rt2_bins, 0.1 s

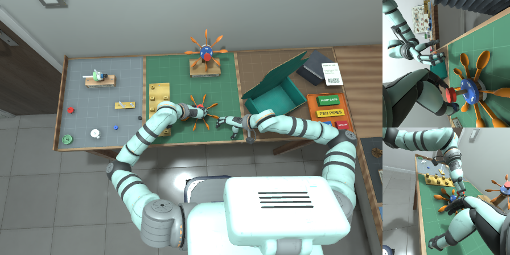R 386 -10 69, -28 27 -92, 69 72 0, 66, tips 12 0 104, 18 79 106, 4 79 106. L 496 93 75, 61 -25 -75, 34 94 -4, 23, tips 12 -15 105, 12 -64 105, 5 -36 62. Base. Camera 161 147 967, 27 -1 -96, -5 -100 0

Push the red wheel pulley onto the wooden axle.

0 128 128 128 128 128 128 44 128 128 128 128 128 128 128 128 128 127 128 132 128 128 128 190 128 125 128 128 130 128 128 128 128 128 128 128
